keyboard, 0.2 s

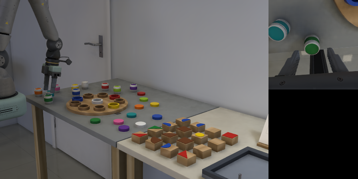R -419 449 1657, -15 98 -13, 66 0 -75, 58. Camera 522, 0 26 97, 100 0 0

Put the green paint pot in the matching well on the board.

> a3 f3 s1
